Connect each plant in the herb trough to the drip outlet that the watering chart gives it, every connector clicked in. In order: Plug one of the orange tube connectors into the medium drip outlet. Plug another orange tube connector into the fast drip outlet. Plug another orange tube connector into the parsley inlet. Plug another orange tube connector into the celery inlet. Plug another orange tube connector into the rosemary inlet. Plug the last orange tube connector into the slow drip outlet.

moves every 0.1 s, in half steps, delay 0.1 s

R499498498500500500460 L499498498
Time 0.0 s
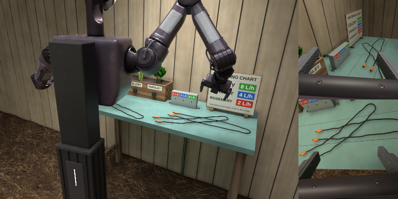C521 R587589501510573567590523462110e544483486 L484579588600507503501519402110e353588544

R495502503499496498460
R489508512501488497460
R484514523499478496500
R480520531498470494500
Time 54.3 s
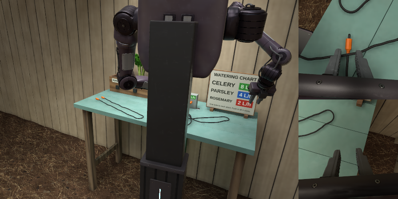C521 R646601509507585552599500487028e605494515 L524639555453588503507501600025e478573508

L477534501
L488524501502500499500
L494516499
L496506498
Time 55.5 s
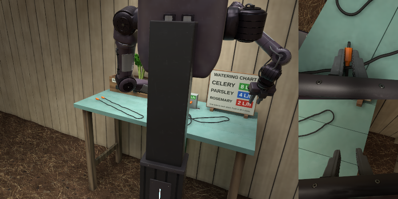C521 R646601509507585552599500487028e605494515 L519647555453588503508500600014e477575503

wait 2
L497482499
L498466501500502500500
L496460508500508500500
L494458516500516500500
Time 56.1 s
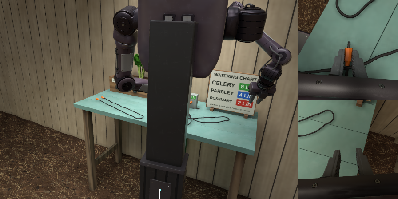C521 R646601509507585552599500487028e605494515 L519644555453588504508500600013e475574505

L492464524500526500500
L491470530500534500500
L492474534500538500500
L492474534500536500500
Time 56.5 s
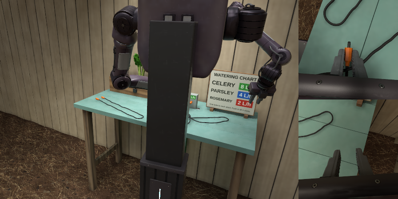C521 R646601509507585552599500487028e605494515 L518636561455588512527500596013e470573507

L494480526500528500500
L495486518500520500500
L496492508500512500500
L498496501
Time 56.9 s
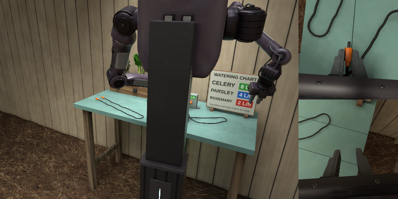C521 R646601509507585552599500487028e605494515 L517632567458588522547501588013e465571508

hold
hold
hold
B500502499
B502510495
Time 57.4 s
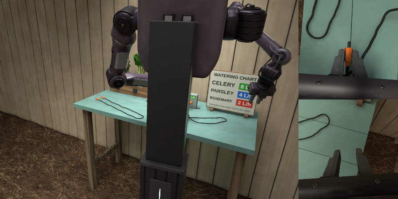C521 R646601509507585552599500487028e605494515 L517631567459588522549501587013e465571508

B504522490
B506535484
B508544480
B509551477
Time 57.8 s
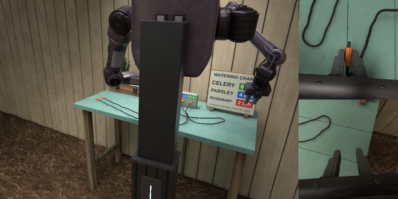C521 R639601510509585552599500483028e598494517 L512631573460588524552501585013e459571513

B510556475
B511558474
B511556474
B509551476
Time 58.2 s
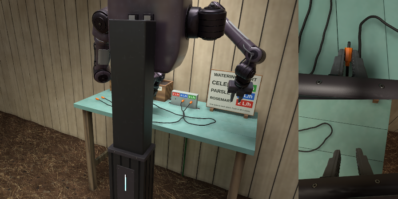C521 R620601514513585551597500476028e583494524 L499631587462588527559501581013e443571531

B508545479
B506536483
B504525488
B502513494
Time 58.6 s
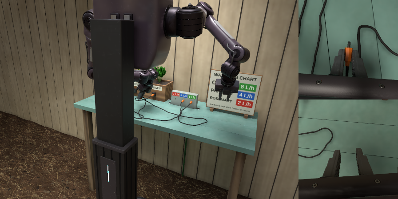C521 R607601518516585550595500470028e570494530 L491632598464589529563501577013e431571546

hold
hold
hold
hold
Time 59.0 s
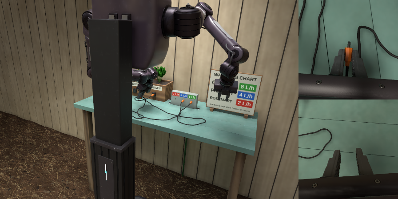C521 R608601517516585550595500469028e568494531 L492631598464588530564501577013e429571549

hold
hold
hold
hold
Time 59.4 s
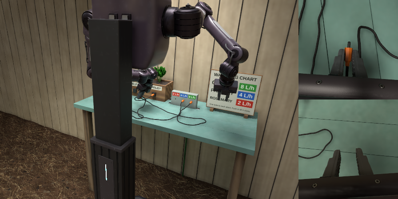C521 R607601518516585550595500469028e568494531 L491631598464588529564501577013e429571549

hold
L499498498500502500500
L493496507500508500500
L488492518500516500500
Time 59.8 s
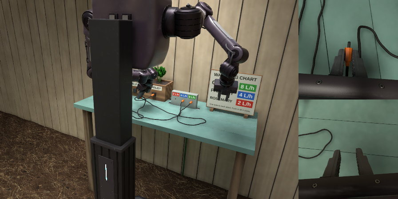C521 R607601517516585550595500469028e568494531 L491631598464588530565501576013e429571549

L485490527500526500500
L480488535502534499500
L478486539502538499500
L480486538500538500500
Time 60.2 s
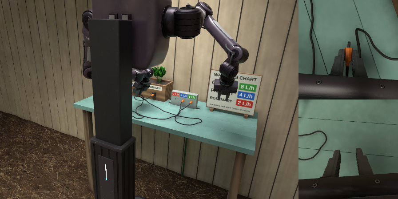C521 R607601518516585550595500469028e568494531 L488629605471588537580501560013e424571547

L481488537500538500500
L481492537502538499500
L480494535502536499500
L481496537502536499500
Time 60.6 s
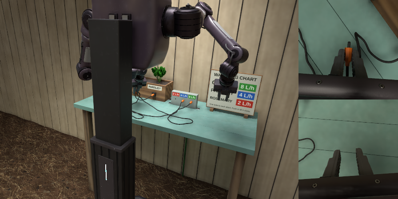C521 R607601518516585550595500469028e568494531 L484627614483588544594500535013e418572541

L481500540500538500500
L480504538500538500500
L479508536502538499500e516514467
L480510535502538499500e520512477
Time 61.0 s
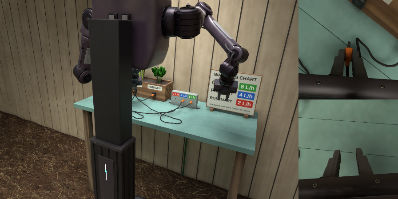C521 R607601518516585550595500469028e568494531 L479628623497589546600501506013e417574534

L480514538500536500500
L478516542500536500500
L479518541502538499500
L481522540501536497500
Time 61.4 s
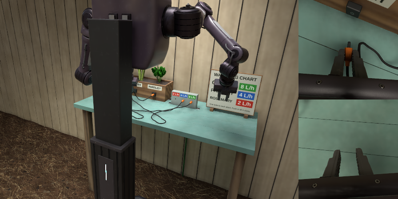C521 R607601518516585550595500469028e568494531 L475631632510588546597501478013e420576531

L490520543499530498500
L503516547500526500500e523490552
L510508539501518502500e524490546
L513504527500510500500
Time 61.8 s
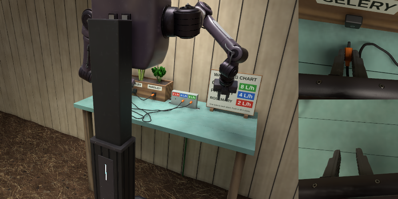C521 R607601518516585550595500469028e568494531 L474636642520588542590500457013e423574539

L509500513
hold
hold
hold
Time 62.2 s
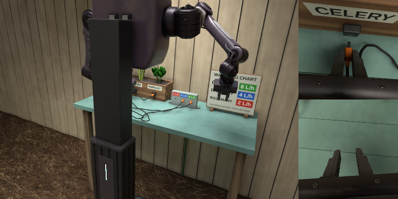C521 R607601518516585550595500469028e568494531 L475637645522588541589500454013e425573543

hold
hold
L506498506
L511498512500502500500
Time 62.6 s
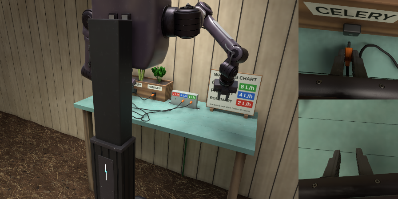C521 R607601518516585550595500469028e568494531 L475637645522588541589500454013e425573543

L511496512
L507498510
L507498510
L506498508
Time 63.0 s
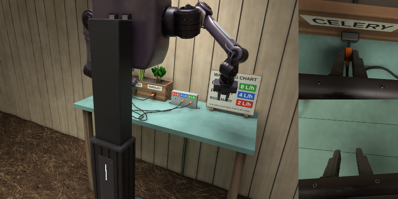C521 R607601518516585550595500469028e568494531 L478637648522589541588500453013e427572546

L504496507
hold
hold
L504496509
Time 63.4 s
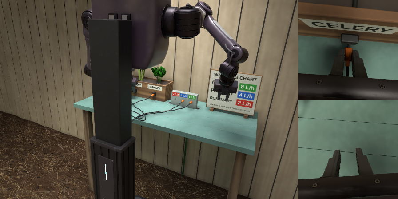C521 R607601517516585550595500469028e568494531 L478637648522589541588500453013e428572548

L506494513
L508494516
L511494519
hold
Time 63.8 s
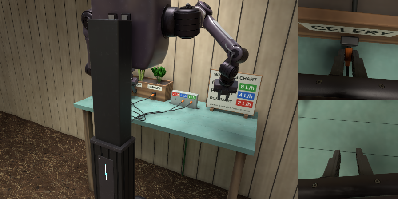C521 R607601517516585550595500469028e568494531 L478637649521589540588500453013e429571549

hold
L503494505
L500496500
L499496498
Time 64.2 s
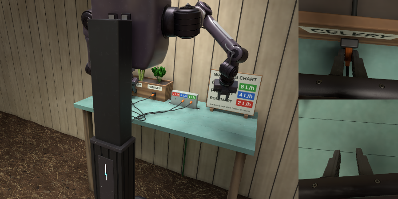C521 R607601518516585550595500469028e568494531 L479637650521589540588500453013e430571550

L499496496
L499498496
hold
hold
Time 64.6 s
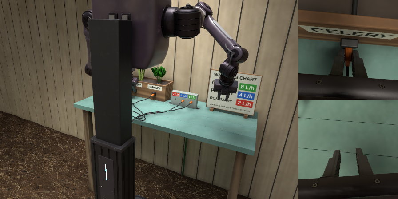C521 R607601518516585550595500469028e568494531 L479637650522589541589500453013e429571549

hold
L499496496500500500515
hold
hold
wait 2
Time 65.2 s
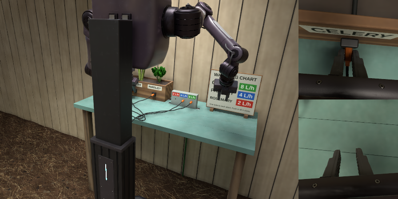C521 R607601518516585550595500469028e568494531 L479637650522589541589500453020e428571549

hold
L499498498
L497484495
L491470487500498500500e498508487
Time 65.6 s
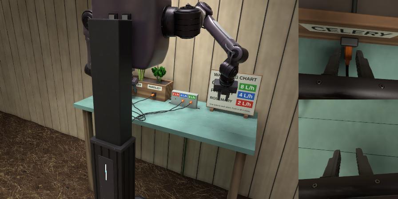C521 R607601518516585550595500469028e568494531 L479636650522589541589500453028e428571548

L475462481500490500500e492512474
L460460476503482501500e485510467
L444464475503474501500
L433474473500468500500
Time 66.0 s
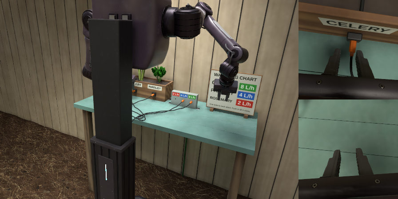C521 R607601518516585550595500469028e568494531 L473629646519588543592500460028e426573542

L434486477500466500500
L439494481503464501500
L449498486503464501500
L462500490501466502500
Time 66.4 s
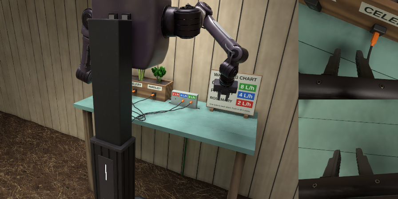C521 R607601518516585550595500469028e568494531 L459625641507588548599501485028e420575534

L467504491501466502500
L464506490501464502500
L462506490503464501500
L461506488503466501500
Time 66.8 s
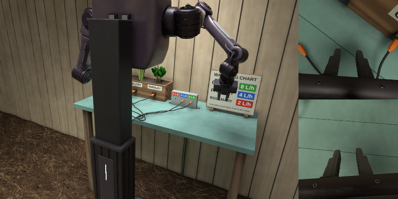C521 R607601518516585550595500469028e568494531 L451627639493587548599501512028e415574532

L459508486500466500500e493498500
L459508489501466502500e495498503
L461508488503466501500
L461508488503464501500
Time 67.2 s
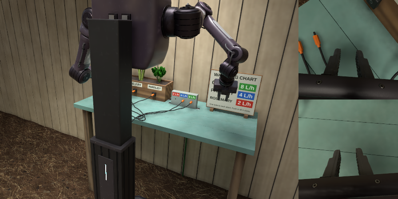C521 R607601518516585550595500469028e568494531 L442629637480587546593501538028e413573531

L462510487501464502500
L459508486501466502500
L459506486501466502500
L462508487500466500500
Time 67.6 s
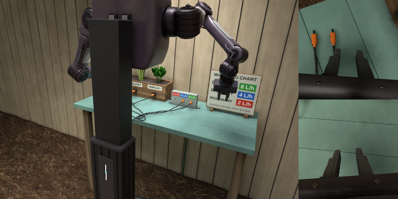C521 R607601518516585550595500469028e568494531 L433631635468586540579501561028e411572532

L471506489502472499500
L480504492503480501500
L488500493501490502500
hold
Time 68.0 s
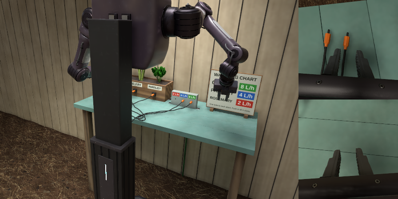C521 R607601518516585550595500469028e568494531 L427632633461586534565500576028e410571534

hold
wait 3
L502500499
hold
L501498497
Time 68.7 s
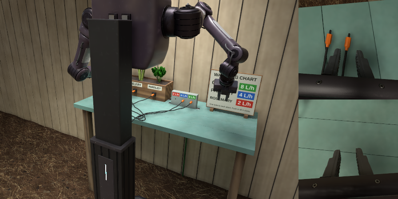C521 R607601518516585550595500469028e568494531 L426633633460586533563500577028e410571534

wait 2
L492510503500504500500
L484524508500508500500
L476540514500512500500
L471548517500516500500
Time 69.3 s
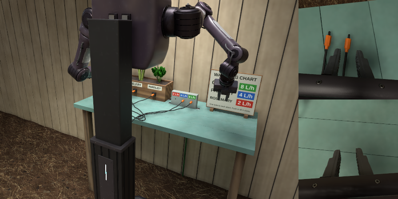C521 R607601518516585550595500469028e568494531 L425635634461586534566500576028e411571534

L476542514
L487530509
L493520504
L497514499
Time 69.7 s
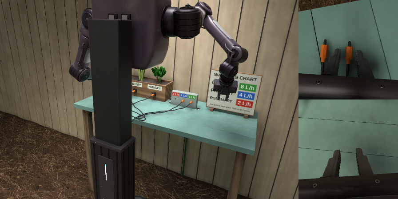C521 R607601518516585550595500469028e568494531 L420645638463586536571500571028e412572535

L499506498
hold
hold
L501498497500502500472
hold
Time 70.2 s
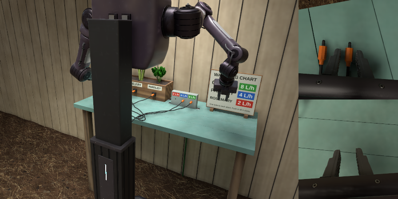C521 R607601518516585550595500469028e568494531 L419647638463586536571500571028e413572536

hold
hold
hold
hold
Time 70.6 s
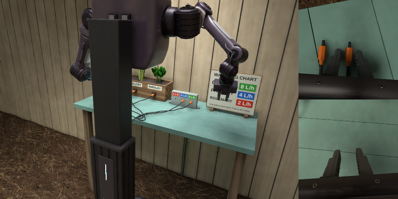C521 R607601518516585550595500469028e568494531 L419647638464586537571500570020e413572535

hold
hold
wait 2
L500482500500506500500e503502493
L503466501500514500500
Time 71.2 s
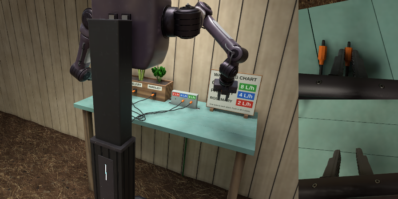C521 R607601518516585550595500469028e568494531 L419647638464586536571500570014e413572535

L505458504500522500500
L507456510500528500500
L512464514500532500500
L515474519500536500500
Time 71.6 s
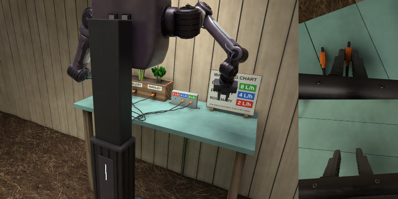C521 R607601518516585550595500469028e568494531 L420639639470586542581501558014e410572532

L516478520500536500500
L515478519500536500500
L515480519502536499500
L516484520501536497500e508500512
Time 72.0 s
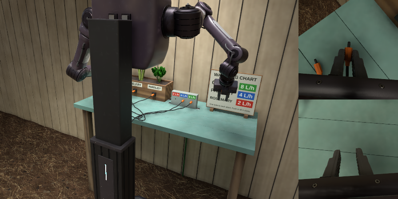C521 R607601518516585550595500469028e568494531 L424634644484586549595501530014e409571532

L518488519499536498500e510500518
L518492519500536500500e503496522
L516494520500536500500
L518498519500536500500
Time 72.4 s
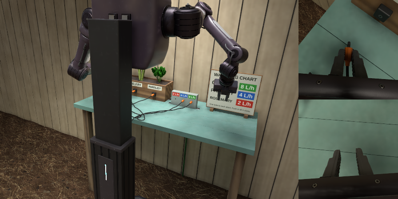C521 R607601518516585550595500469028e568494531 L428632649498586551600501503014e410571535

L518504519502536499500
L518508519502536499500
L517508518500538500500
L518506519500536500500e510484547
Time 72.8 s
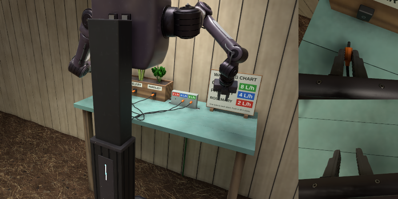C521 R607601518516585550595500469028e568494531 L432633654512586550597500475014e409568541

L521508527499528498500
L524510535500522500500
L522506533500514500500
L518502524500508500500
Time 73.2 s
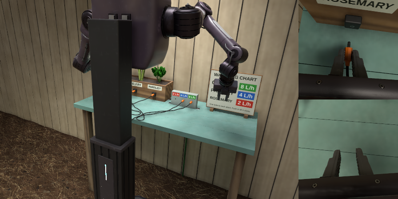C521 R607601518516585550595500469028e568494531 L436636661523586546590500456014e411564552

L509498510
hold
hold
L499498498
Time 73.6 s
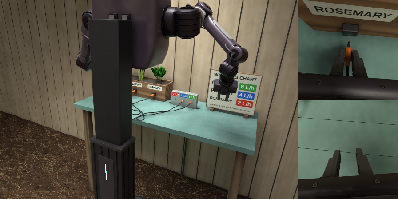C521 R607601518516585550595500469028e568494531 L438636664524586545589500454013e414562557

hold
hold
L502496496
hold
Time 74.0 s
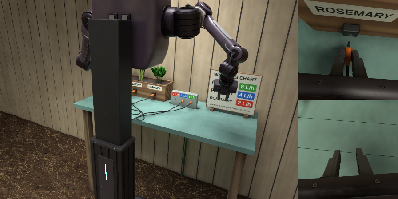C521 R607601518516585550595500469028e568494531 L438637664524586545589500454013e414562557

L506496501502502499500
L509496510e505486521
L511496512e505482525
L508496512e507486522
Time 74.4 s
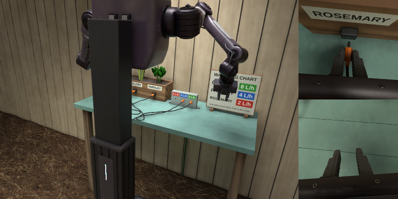C521 R607601518516585550595500469028e568494531 L439636666524586546588500453013e414561559

L508498509e512490518
L506496508
L506496506
hold
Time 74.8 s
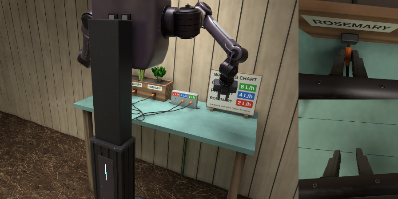C521 R607601518516585550595500469028e568494531 L440636668524586545588500453013e415558562

hold
hold
L507494507
L509494510
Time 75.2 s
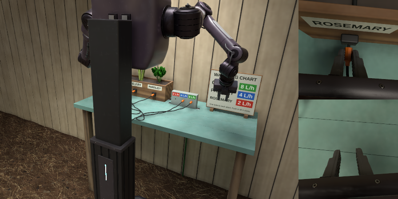C521 R607601518516585550595500469028e568494531 L441636668524586545588500453013e416558563

L512492514
L514492517
hold
hold
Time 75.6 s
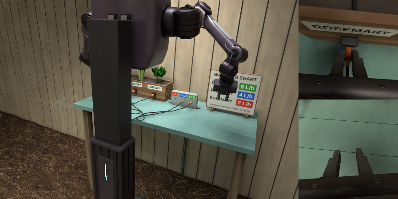C521 R607601517516585550595500469028e568494531 L441636670524587544588500453013e418557565

L505494504e495494503
L502494499e490494500
L501496494
L500496493
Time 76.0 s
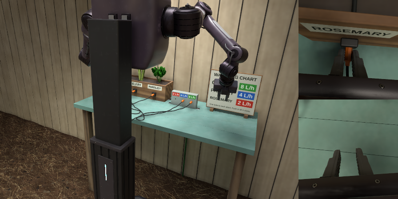C521 R607601518516585550595500469028e568494531 L441636670524586545588500453013e417556565

hold
hold
L503496493
L503496493500502500515
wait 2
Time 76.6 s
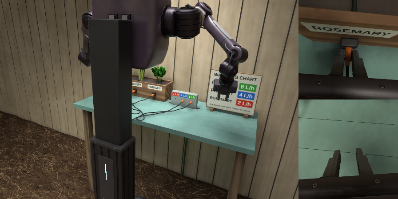C521 R607601518516585550595500469028e568494531 L441636670524586546588500453013e416557564

hold
hold
hold
L499496496
